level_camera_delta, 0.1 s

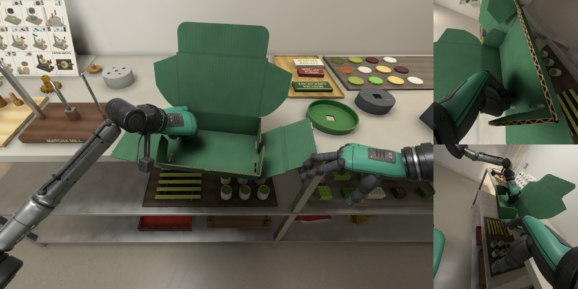R 242 396 236, -29 96 4, -83 -28 49, 95, tips 15 -8 124, 24 102 126, 6 102 125, -10 40 67, -21 39 60. L -93 434 426, -10 85 51, -97 2 -24, 0, tips 7 -33 124, 20 -44 123, 7 -45 121, -10 -44 55, -22 -41 51. Base. Head 0 41. Camera 1304, 0 74 67, 100 0 0

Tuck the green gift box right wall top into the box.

R509500519500495500501i500501500m500501500r500500499l500500500 L501513500497501498500t511465486i499510495m498508496r500500500l501501501 B500500500
